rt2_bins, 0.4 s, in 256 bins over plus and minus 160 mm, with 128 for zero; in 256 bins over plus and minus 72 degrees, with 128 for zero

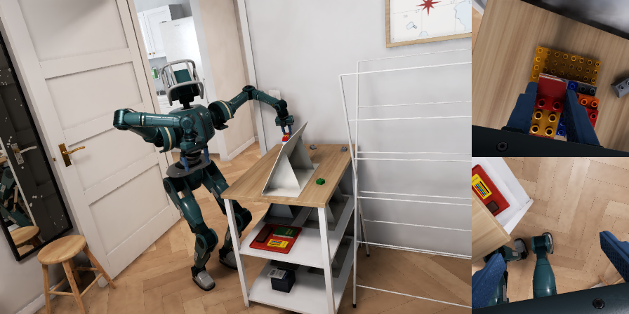R 409 -255 997, 0 0 -100, 0 -100 0, 110. L 266 562 884, -13 28 -95, 91 41 0, 30. Base. Camera 1716 -1081 1531, -73 60 -33, 67 73 -17

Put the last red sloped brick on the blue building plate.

0 128 128 128 128 128 128 0 127 129 125 128 128 128 255 128 128 128
